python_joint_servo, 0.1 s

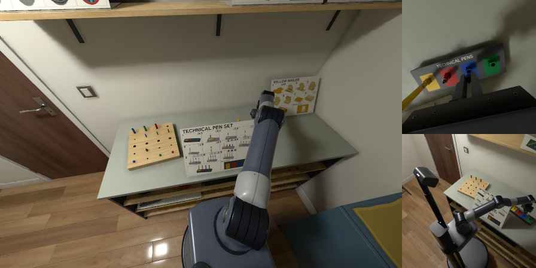R joints 32 78 23 -1 78 -26, 631 -361 912, 0 -1 -100, -11 -99 1, 12. Torso joints 576. Base. Head -9 49. Camera 18 139 1598, 64 -11 -76, -16 -99 0
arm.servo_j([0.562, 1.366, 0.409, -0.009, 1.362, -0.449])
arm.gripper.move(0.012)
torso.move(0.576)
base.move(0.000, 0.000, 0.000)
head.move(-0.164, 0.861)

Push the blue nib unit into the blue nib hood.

arm.servo_j([0.562, 1.385, 0.408, -0.009, 1.344, -0.449])
arm.gripper.move(0.000)
